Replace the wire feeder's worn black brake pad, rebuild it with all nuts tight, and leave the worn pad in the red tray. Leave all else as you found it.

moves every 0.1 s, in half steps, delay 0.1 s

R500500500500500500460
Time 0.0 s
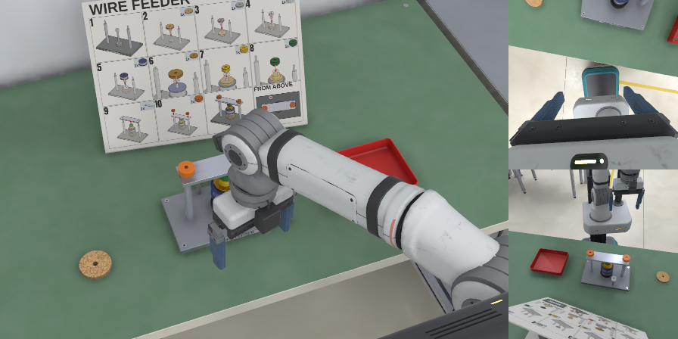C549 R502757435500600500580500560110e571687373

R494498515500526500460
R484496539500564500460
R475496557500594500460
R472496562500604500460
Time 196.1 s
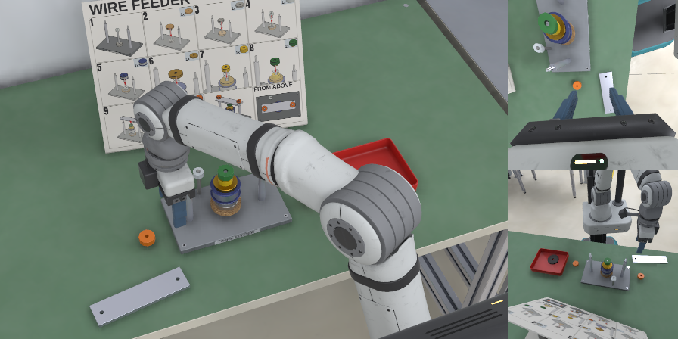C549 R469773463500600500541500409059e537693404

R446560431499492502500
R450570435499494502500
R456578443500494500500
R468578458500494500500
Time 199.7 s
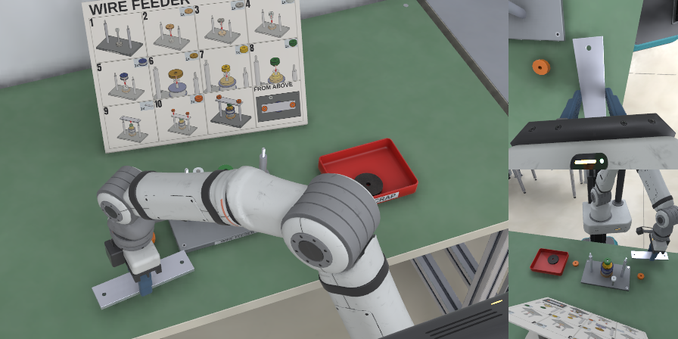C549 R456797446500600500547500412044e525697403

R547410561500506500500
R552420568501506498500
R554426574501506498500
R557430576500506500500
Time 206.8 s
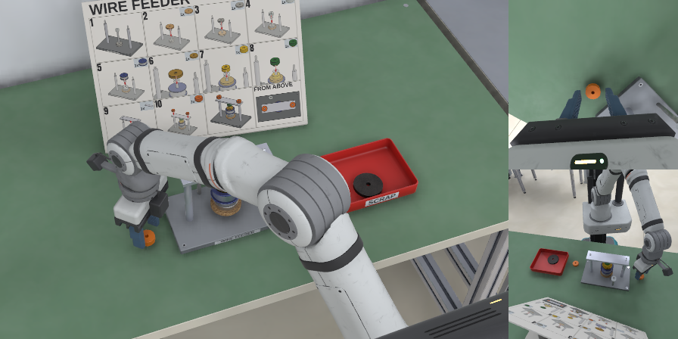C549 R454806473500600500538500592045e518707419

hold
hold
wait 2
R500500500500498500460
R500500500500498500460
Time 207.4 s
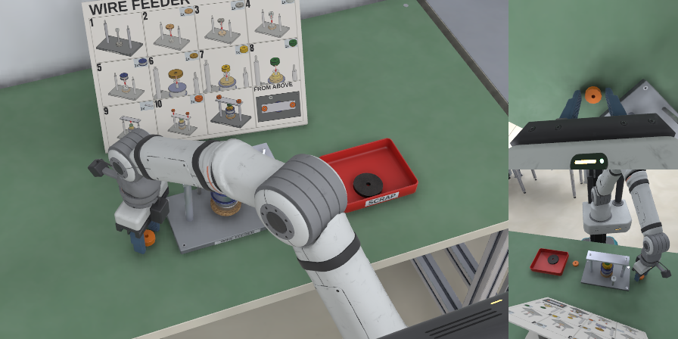C549 R454809473500600500538500592045e518708420

R500500500500500500460
R500498500500500500462
hold
hold
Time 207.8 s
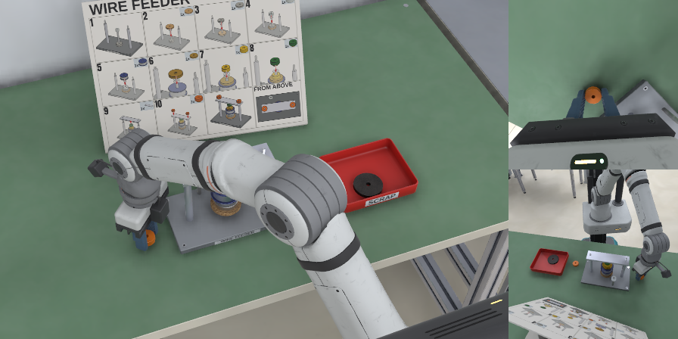C549 R454809473500600500538500593030e517708420

hold
R500500500
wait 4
R500474500500472500500
R502448501500440500500
R505424503499414502500
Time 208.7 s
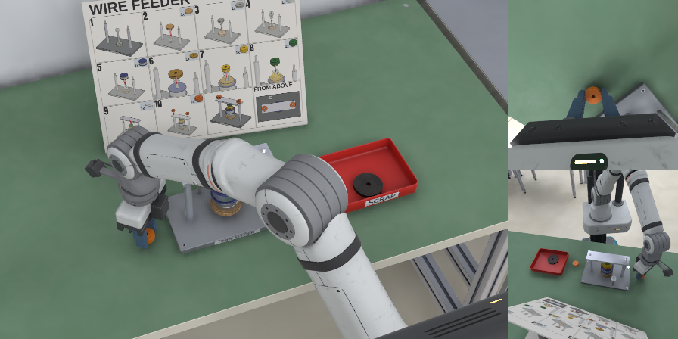C549 R454806473500600500525500597029e518707420

R510414503500400500500
R512408507500392500500
R518410509500390500500
R524412515500390500500
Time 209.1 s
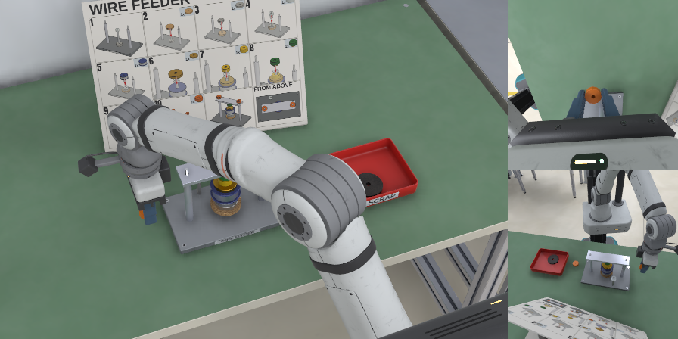C549 R456788474500600500455500589029e523703416

R529414518500390500500
R538418522500388500500
R544428528500390500500
R555444533500394500500
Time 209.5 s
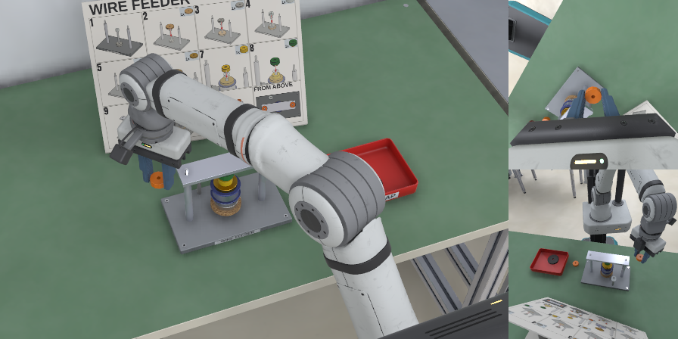C549 R463770478500600500405500530029e528700415

R556464534500398500500
R542498527500412500500
R521526516500432500500
R506528506501460498500
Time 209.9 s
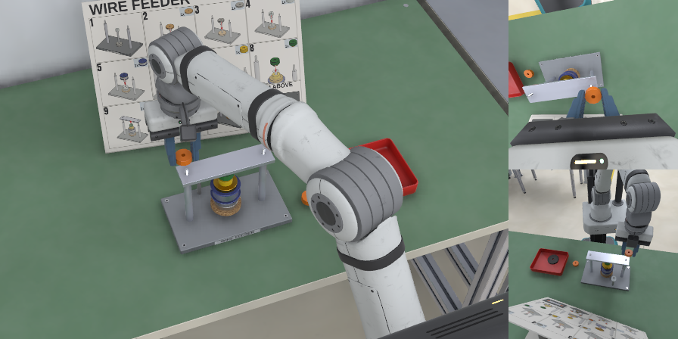C549 R472766485500600499407499464029e533698415

R504512502
R501500498502498501500
hold
R500500500
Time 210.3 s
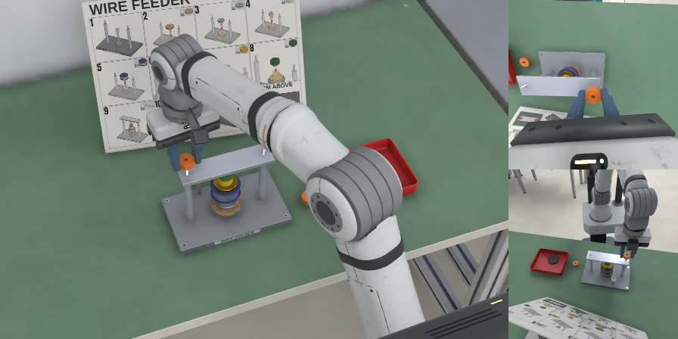C549 R473768485500600500411500454029e533698416

hold
R500502500
R500504500
R500508500
R500510500
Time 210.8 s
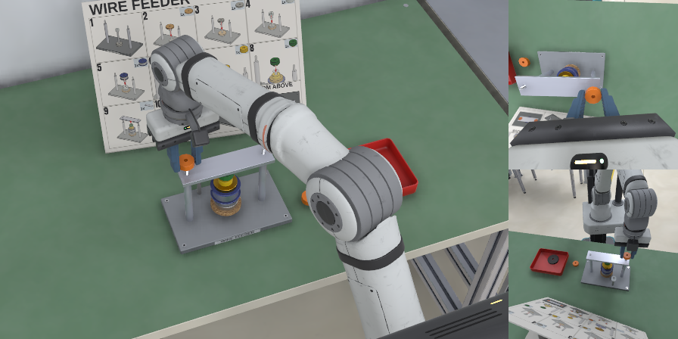C549 R473769485500600500411500454029e534698415

R500510500
R500510500
R500512500
R500510500
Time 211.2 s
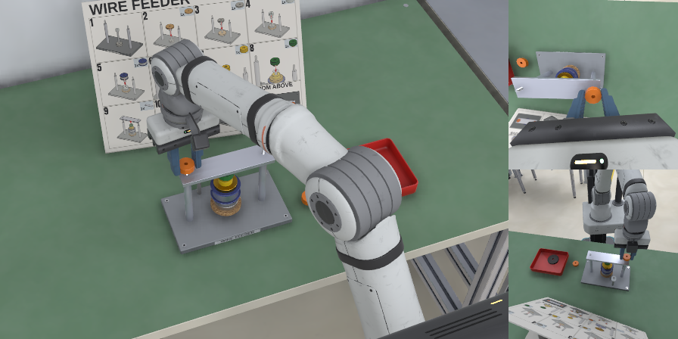C549 R473771485500600500411500454029e533698416

R499506502500500500500
hold
hold
R500500500
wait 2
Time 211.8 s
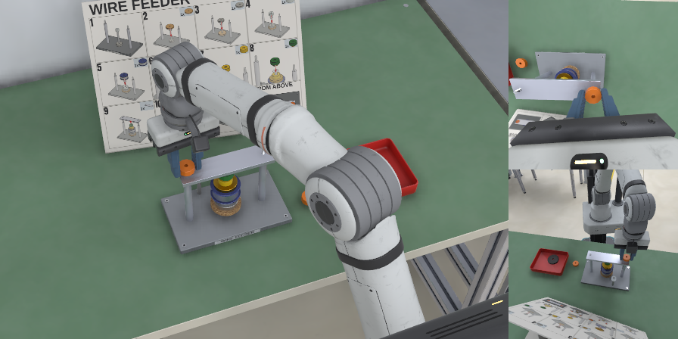C549 R473772485500600500411500454029e533698416

hold
R499502502500550500500
R499502502500600500500
R501502503500622500500
